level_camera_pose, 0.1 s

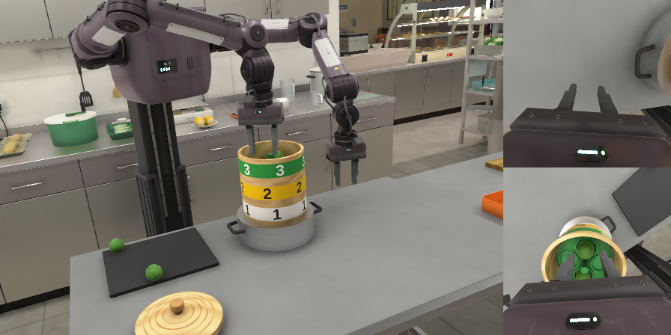R 5 315 1037, 0 100 0, -98 0 21, 48. L 251 480 1187, 0 100 0, -99 0 -11, 40. Base. Camera 584, -3 33 94, 100 8 0
R501579509500600500402500521048 L563620547500600500401500489040 B500500500

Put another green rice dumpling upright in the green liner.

R495570506500600500402500520048
